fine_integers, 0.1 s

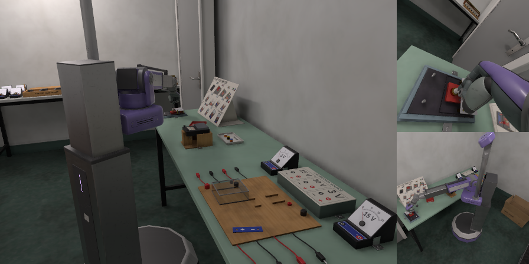R 705 504 68, 0 0 -100, 75 66 0, 0, tips 22 45 80, 18 50 119, 6 37 88, -9 31 78, -20 32 71. Base. Camera -777 -1274 606, 67 68 -31, 71 -71 -4
70478,50392,6758,12978,28591,-27,0,2170,4507,7990,1769,4980,11928,598,3668,8771,-891,3109,7837,-1983,3171,7135,0,0,0

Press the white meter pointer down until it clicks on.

70500,50345,5896,12979,28583,-10,0,2184,4514,7961,1786,4988,11956,578,3638,8759,-861,3113,7820,-1970,3169,7122,14,9,1
